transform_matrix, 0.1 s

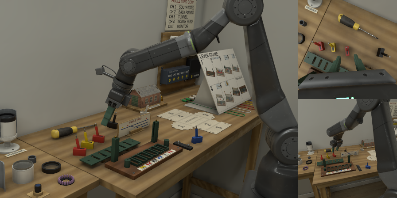R 637 113 85, 33 10 -94, 29 -96 0, 42. Base. Camera 104 1080 486, 36 -89 -28, -92 -39 8
matrix: 0.899 0.291 0.327 0.637 0.274 -0.957 0.100 0.113 0.341 0.000 -0.940 0.085; gripper: 0.042
base: 0.000 0.000 0.000

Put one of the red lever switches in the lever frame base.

matrix: 0.899 0.292 0.327 0.637 0.274 -0.956 0.101 0.114 0.342 -0.001 -0.940 0.085; gripper: 0.028
